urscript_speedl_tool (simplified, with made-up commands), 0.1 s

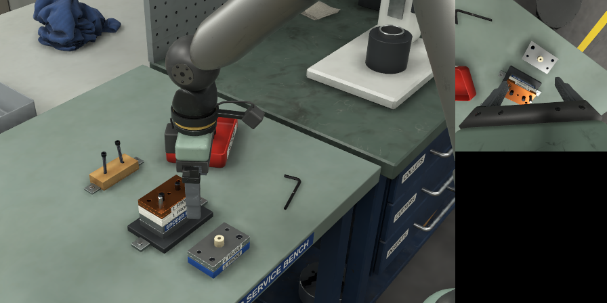R -48 625 785, 0 100 0, -6 0 -100, 100. Camera 741, 0 58 82, 100 0 0

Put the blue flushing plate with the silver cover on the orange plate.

speedl(in_tool([0.103, 0.051, 0.018, -0.07, -0.02, 1.53]), a=5)
rq_move(6)
